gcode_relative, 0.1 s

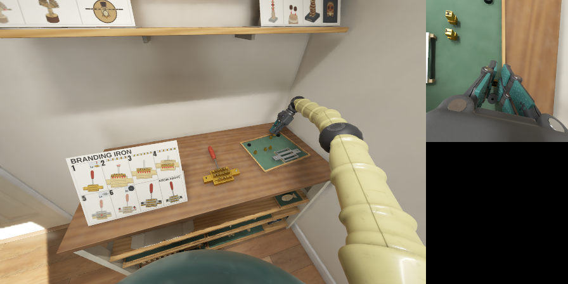R 1010 -373 66, -8 43 -90, 98 19 0, 12. Base. Camera 137 5 663, 77 6 -64, 7 -100 0

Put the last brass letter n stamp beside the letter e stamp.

G91 G1 X-8.6 Y8.0 Z8.5 A0.0 B-0.2 C0.2 S0.2
